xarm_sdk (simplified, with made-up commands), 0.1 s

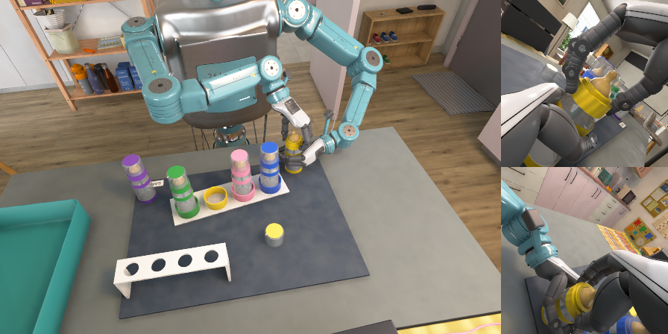R 422 142 125, 0 2 -100, 89 46 1, 40, tips 0 16 122, 24 69 125, 4 75 125. L 407 97 70, -47 -87 -15, -88 47 1, 2, tips 14 -30 120, 19 -55 122, 5 -41 115. Base. Camera 1061 -136 734, -68 14 -72, 25 97 -5
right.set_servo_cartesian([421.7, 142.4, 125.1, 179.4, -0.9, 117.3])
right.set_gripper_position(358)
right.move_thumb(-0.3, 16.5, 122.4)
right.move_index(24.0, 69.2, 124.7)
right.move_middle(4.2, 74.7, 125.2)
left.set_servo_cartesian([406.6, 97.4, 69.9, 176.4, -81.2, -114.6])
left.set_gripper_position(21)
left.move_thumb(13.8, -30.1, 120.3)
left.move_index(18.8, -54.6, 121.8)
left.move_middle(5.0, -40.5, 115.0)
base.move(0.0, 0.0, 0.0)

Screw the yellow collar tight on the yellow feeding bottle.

right.set_servo_cartesian([424.3, 139.4, 125.0, 180.0, -0.1, 115.4])
right.set_gripper_position(225)
right.move_thumb(20.3, 45.5, 115.9)
right.move_index(20.6, 53.5, 119.7)
right.move_middle(4.1, 62.1, 121.6)
left.set_servo_cartesian([407.8, 99.0, 69.0, 180.2, -81.1, -116.2])
left.set_gripper_position(0)
left.move_thumb(15.3, -51.6, 113.8)
left.move_index(19.8, -43.6, 117.8)
left.move_middle(5.0, -35.7, 111.7)
